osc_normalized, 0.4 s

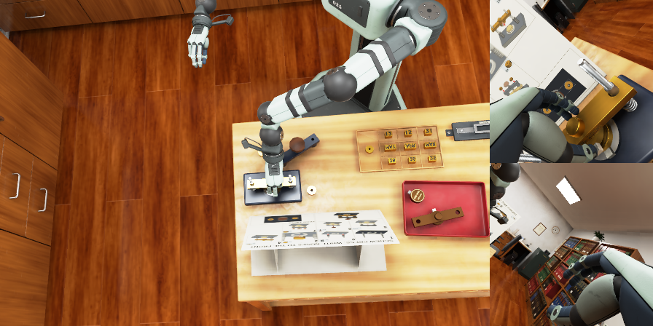R 501 -290 196, 58 47 -67, 61 29 74, 38, tips 12 14 104, 20 65 105, 5 65 105, -8 34 56. L 626 130 73, 2 -2 -100, -68 -73 0, 44, tips 12 -11 105, 20 -67 106, 5 -70 105, -9 -34 52. Base. Camera 895 516 1637, -16 -30 -94, -69 72 -11

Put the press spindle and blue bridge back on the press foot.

[0.000, 0.000, 0.000, 0.000, 0.000, 0.000, 0.06, 0.000, 0.000, 0.000, 0.000, 0.000, 0.000, 0.000, 0.000, 0.000, 0.000, 0.000, 0.000, -0.021, -0.025, 0.173, -0.072, -0.055, -0.070, -0.49, 0.000, 0.059, 0.001, 0.000, -0.058, -0.001, -0.003, -0.051, 0.000, 0.000, 0.005, 0.006, 0.000, 0.000, 0.000]
